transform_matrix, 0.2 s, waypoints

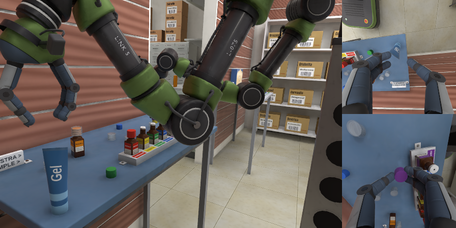R 514 130 881, -5 0 -100, -99 -14 5, 17, tips 0 -15 144, 12 19 146, -12 18 146. L 265 628 998, 0 -7 -100, 1 100 -7, 34, tips 0 26 146, 12 -25 147, -12 -25 147. Base. Camera -155 765 1091, 66 -72 -22, -74 -68 4
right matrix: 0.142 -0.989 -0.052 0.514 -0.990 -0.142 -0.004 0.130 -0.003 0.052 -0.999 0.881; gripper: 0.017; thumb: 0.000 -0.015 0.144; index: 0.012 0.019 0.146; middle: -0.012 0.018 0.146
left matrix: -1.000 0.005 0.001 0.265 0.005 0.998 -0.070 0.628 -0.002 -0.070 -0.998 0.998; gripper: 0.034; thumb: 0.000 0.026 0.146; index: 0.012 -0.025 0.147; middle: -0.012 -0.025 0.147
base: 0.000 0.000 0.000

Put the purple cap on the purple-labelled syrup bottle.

right matrix: 0.295 -0.954 -0.052 0.475 -0.956 -0.294 -0.013 0.119 -0.003 0.054 -0.999 0.916; gripper: 0.002; thumb: 0.000 0.002 0.136; index: 0.012 0.003 0.140; middle: -0.012 0.003 0.140
left matrix: -1.000 0.005 0.001 0.265 0.005 0.998 -0.069 0.628 -0.002 -0.069 -0.998 0.998
